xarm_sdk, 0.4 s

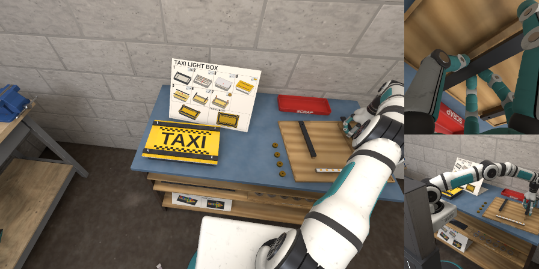R 668 -425 61, 0 -1 -100, -13 99 -1, 19, tips 0 -18 147, 89 -29 145, 10 14 146, -10 14 146, -89 -29 145. Base. Head 8 53. Camera 17 194 796, 59 8 -80, 14 -99 0
arm.set_servo_cartesian([668.3, -425.3, 60.9, -179.7, 0.1, -172.7])
arm.set_gripper_position(104)
arm.move_thumb(0.0, -18.1, 146.5)
arm.move_index(88.7, -29.1, 144.7)
arm.move_middle(10.5, 14.1, 145.8)
arm.move_ring(-10.2, 13.9, 146.5)
arm.move_little(-89.2, -28.9, 144.7)
base.move(0.0, 0.0, 0.0)
head.move(8.0, 53.1)

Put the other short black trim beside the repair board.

arm.set_servo_cartesian([666.5, -426.3, 48.3, -180.3, 1.0, -172.2])
arm.set_gripper_position(23)
arm.move_thumb(0.0, 1.1, 134.7)
arm.move_index(88.7, -29.2, 144.6)
arm.move_middle(8.4, 0.2, 139.8)
arm.move_ring(-7.8, -1.7, 138.6)
arm.move_little(-89.3, -28.9, 144.6)
base.move(-0.1, 0.1, 0.0)
head.move(7.9, 53.1)
